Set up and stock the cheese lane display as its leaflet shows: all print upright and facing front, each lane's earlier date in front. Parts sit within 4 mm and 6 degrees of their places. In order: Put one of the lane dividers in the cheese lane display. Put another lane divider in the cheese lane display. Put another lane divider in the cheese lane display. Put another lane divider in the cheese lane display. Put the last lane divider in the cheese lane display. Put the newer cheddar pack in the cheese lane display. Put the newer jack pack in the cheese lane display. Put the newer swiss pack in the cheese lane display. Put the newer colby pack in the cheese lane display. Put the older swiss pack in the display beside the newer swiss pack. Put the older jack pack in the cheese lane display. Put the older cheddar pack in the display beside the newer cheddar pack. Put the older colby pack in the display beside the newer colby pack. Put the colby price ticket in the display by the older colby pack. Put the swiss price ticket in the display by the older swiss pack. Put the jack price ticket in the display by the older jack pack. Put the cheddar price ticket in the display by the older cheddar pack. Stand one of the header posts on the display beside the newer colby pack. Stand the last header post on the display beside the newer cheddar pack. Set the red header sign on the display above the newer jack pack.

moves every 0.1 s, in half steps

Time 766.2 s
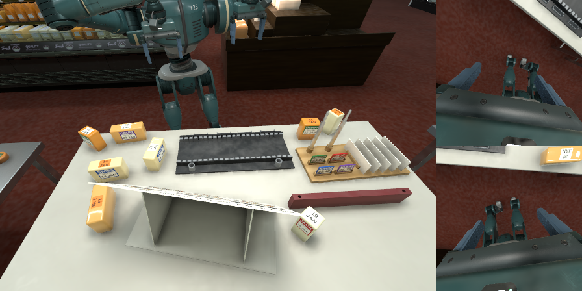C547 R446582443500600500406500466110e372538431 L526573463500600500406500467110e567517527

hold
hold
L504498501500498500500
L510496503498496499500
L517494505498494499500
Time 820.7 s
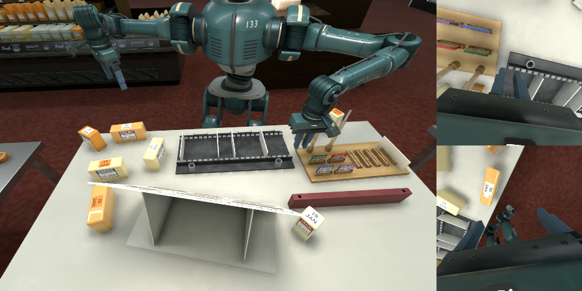C547 R400595422500600500430500572110e385565491 L569625362499600500400499494018e632562400

L601500451e534498546
L605500459
L606498468
L610498475
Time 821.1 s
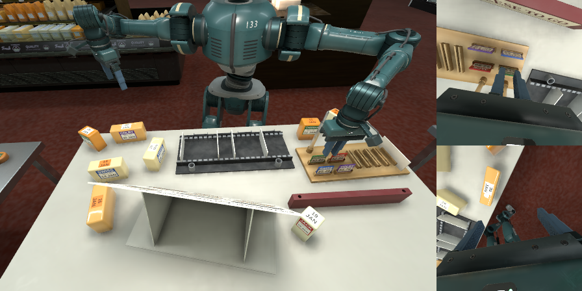C547 R400595422500600500430500572110e385565491 L591625354499600500400499494018e639562410

L612500484501498498500
L612500490
L611500498
L613500507
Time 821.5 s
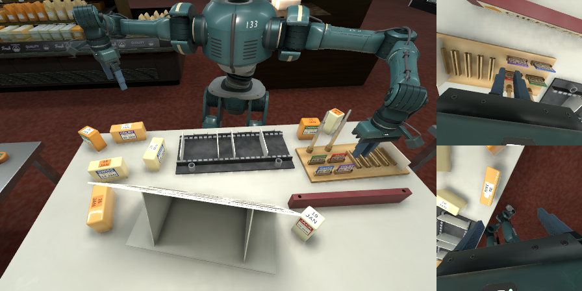C547 R400595422500600500430500572110e385565491 L615625352499600500400499493018e644564420

L612500516
L610500523501498498500
L608500529
L607500535
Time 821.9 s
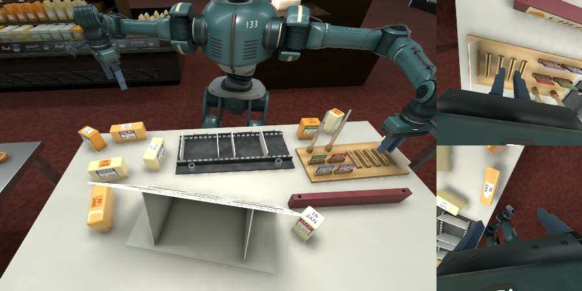C547 R400595422500600500430500572110e385565491 L638625358500600500400500492018e647565431

L603504538
L598508541
Re500498500 L579516535500498500500e505510533
L548526521
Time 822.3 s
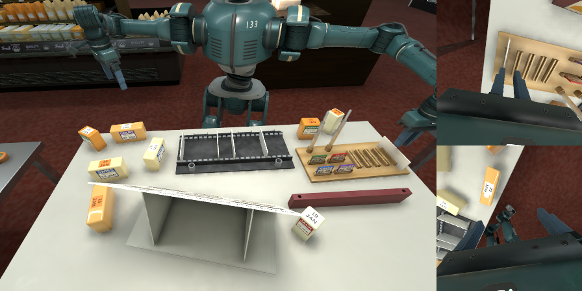C547 R400595422500600500430500572110e385565491 L657627366499600500400499491018e649566439

L520524508
L505514504
hold
hold
hold
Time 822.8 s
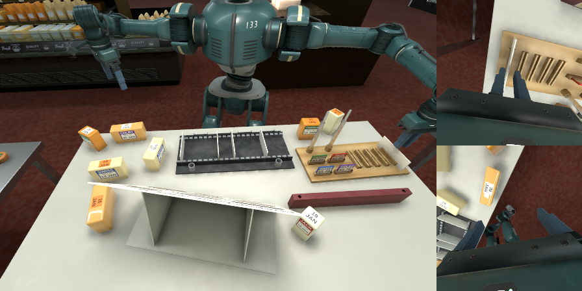C547 R400595422500600500430500572110e385565491 L658630366500600500400500491018e649567440

L501512502
L501524504
L501536504
L501542502
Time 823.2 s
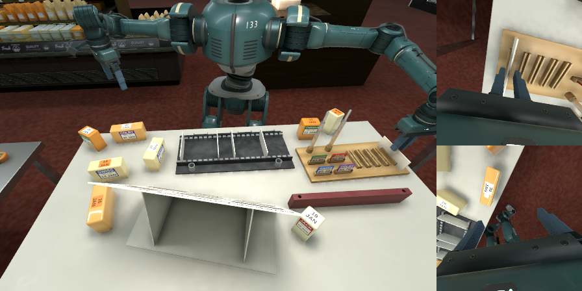C547 R400595422500600500430500572110e385565491 L658635367500600500400500491018e649567440

L500538500
L499528502
L500514500
L500506500
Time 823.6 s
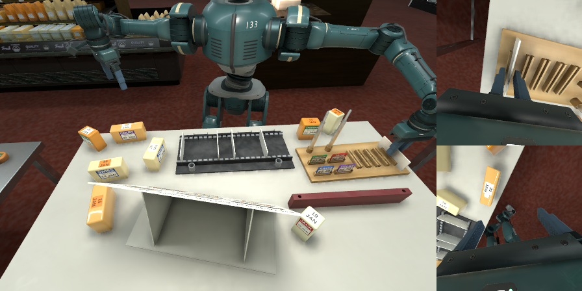C547 R400595422500600500430500572110e385565491 L658640367500600500400500491018e649566439

hold
hold
L500498500500500500482
hold
L500500500
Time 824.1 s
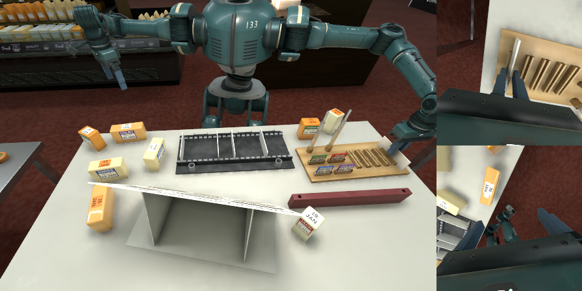C547 R400595422500600500430500572110e385565491 L658640367500600500400500491009e649566439

hold
hold
hold
L500498500
L500484500
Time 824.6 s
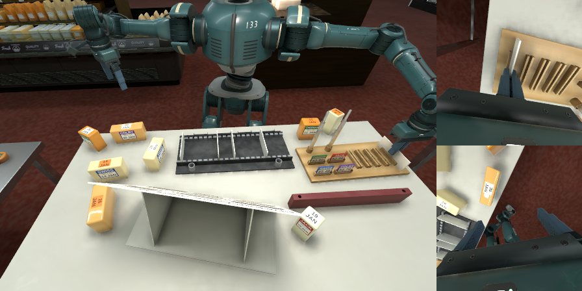C547 R400595422500600500430500572110e385565491 L658640367500600500400500491002e649566439

L499466498
L486446485
L469436472
L444444450
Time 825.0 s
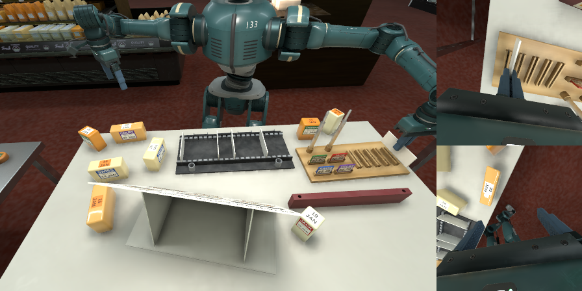C547 R400595422500600500430500572110e385565491 L655630364500600500400500491002e649566438

L426460435
L413472428
L411476429
L407478434e472486427
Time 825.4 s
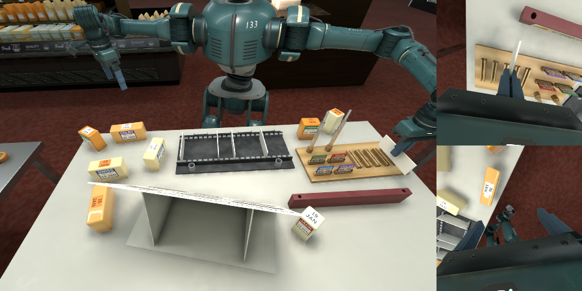C547 R400595422500600500430500572110e385565491 L638623350500600500400500491002e646565424

L404476439498502499500e469482432
L399476448e469484438
L395478460e468484442
L391478473
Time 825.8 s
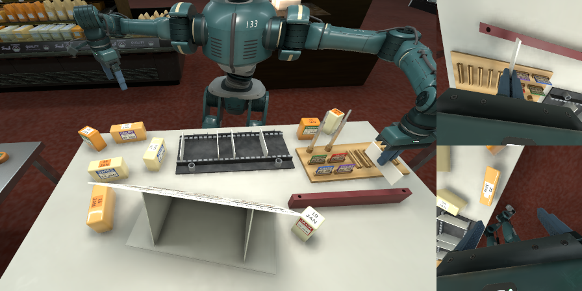C547 R400595422500600500430500572110e385565492 L620619340500600500400500492002e639561411

L388478489499502502500
L388482510
L393484530
L399486551500502500500
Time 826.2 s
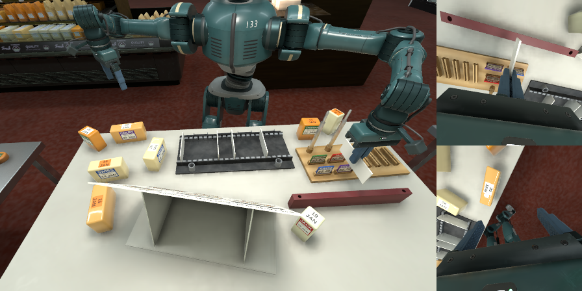C547 R400595422500600500430500572110e385565492 L597615339500600500400500493002e635559403

L408488568
L419492582e501494502
L427496589e503490505
L435500595
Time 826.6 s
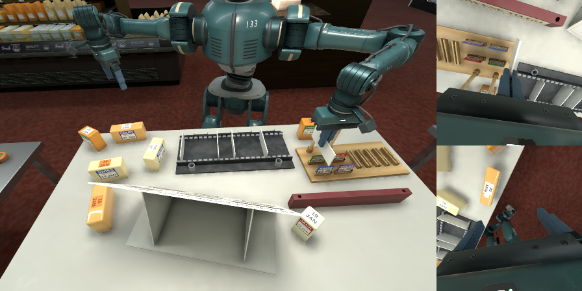C547 R400595422500600500430500572110e385564492 L576613356500600499400500494002e634558403

L440506599501502502500
L446522601
L452540594
L463566574
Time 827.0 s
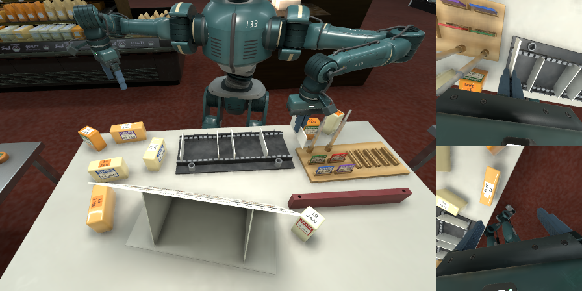C547 R400595422500600500430500572110e385565492 L565617376500600499400500495002e634559403

L472582552
L485574529
L494552513e490508491
L499526502e497504495
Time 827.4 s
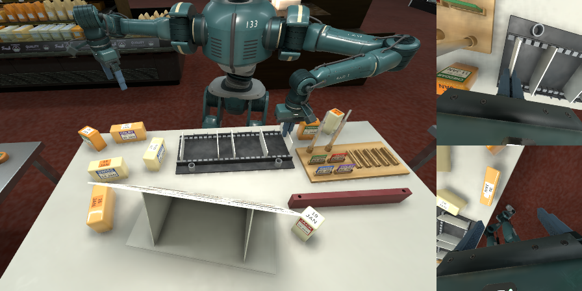C547 R400595422500600500430500572110e385565492 L561632383500600500400500495002e632563400

Le498502499
hold
hold
L500508500500502500500
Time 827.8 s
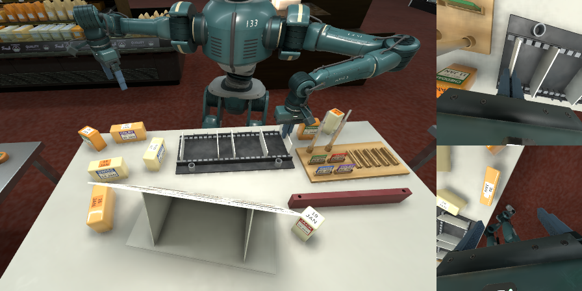C547 R400595422500600500430500572110e385564492 L561633383500600500400500495002e632563400

L500516500
L502524501
L502526501
L500526500
